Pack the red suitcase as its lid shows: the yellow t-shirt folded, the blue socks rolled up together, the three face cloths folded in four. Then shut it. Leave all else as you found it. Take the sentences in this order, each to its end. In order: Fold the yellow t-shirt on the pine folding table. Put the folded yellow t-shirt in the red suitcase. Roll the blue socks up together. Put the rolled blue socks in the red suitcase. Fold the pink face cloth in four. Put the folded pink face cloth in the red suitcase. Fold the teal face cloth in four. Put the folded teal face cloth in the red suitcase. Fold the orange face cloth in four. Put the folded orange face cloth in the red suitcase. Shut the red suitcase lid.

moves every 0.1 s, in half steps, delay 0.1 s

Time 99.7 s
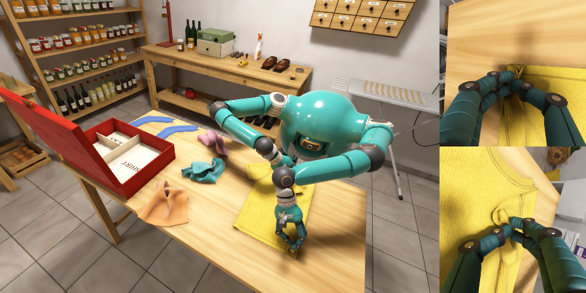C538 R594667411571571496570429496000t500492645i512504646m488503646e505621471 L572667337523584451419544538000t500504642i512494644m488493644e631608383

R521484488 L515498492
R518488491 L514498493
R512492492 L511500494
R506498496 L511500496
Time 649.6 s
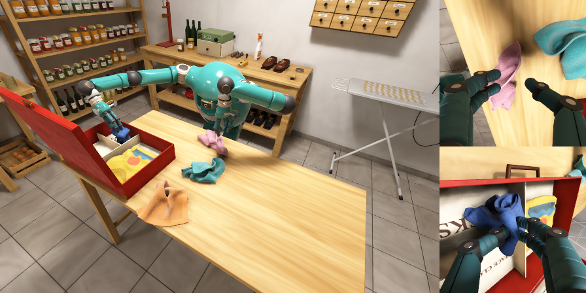C538 R378653467556576468567436462003t500490645i512511647m488510647e374621553 L511641458500600500437500423035t500527645i512475647m488474647e581607468

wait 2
R500496500
R503490499
R503486499499500497500
R503484499
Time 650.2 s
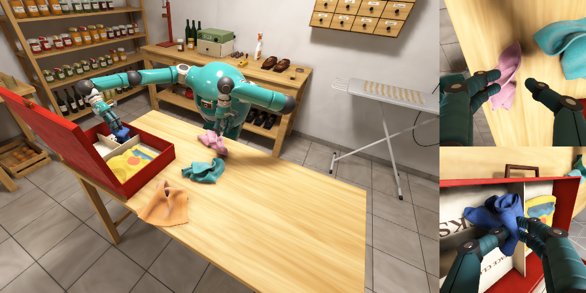C538 R378652467556576468566435462003t500490645i512511647m488510647e375620553 L511641458500600500437500423035t500527645i512475647m488474647e581607468

R501482498499498497500
R503482499499498497500
R504486497499500497500
R503490499
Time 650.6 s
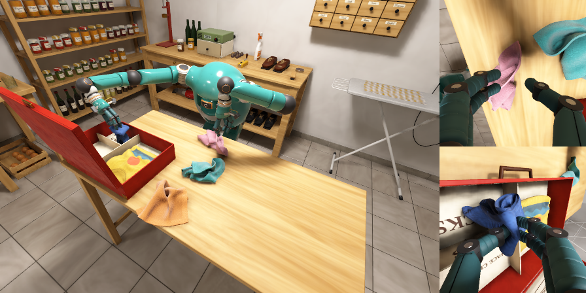C538 R378648467558575468565434463003t500491645i512511647m488510647e375619552 L511641458500600500437500423035t500527645i512475647m488474647e581607468

R500494500498500499500
R500498500
hold
hold
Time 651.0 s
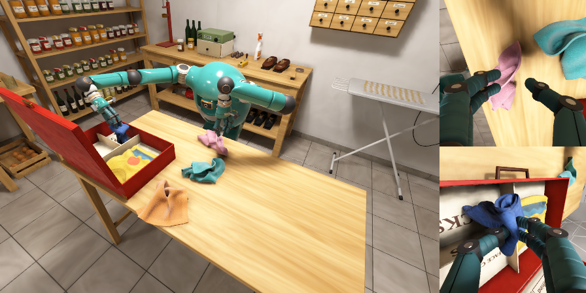C538 R379647466558574467565433463003t500491645i512511647m488510647e375619552 L511641458500600500437500423035t500527645i512475647m488474647e581607468

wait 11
R500498500
R504492497
R510486493
R516486490
